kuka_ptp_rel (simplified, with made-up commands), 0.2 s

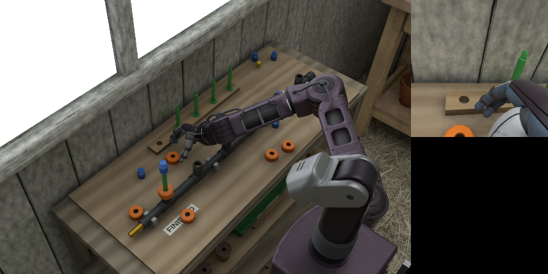R joints 96 51 -116 104 39 -45 121, 588 -171 932, 24 44 -87, 87 -49 0, 61, tips 12 3 104, 20 76 105, 5 76 105, -8 34 55, -18 33 50. Torso joints 659. Base. Camera -64 437 1960, 45 -50 -74, -74 -67 1

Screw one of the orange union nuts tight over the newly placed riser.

PTP_REL {A1 -1.87, A2 -1.25, A3 0.50, A4 -1.14, A5 -1.63, A6 0.08, A7 1.28}
GRIP(51.5)
SET_thumb({thumb_x 0.1, thumb_y 6.1, thumb_z 0.1})
SET_index({index_x 0.0, index_y -4.2, index_z 0.0})
SET_middle({middle_x 0.0, middle_y -4.9, middle_z 0.0})
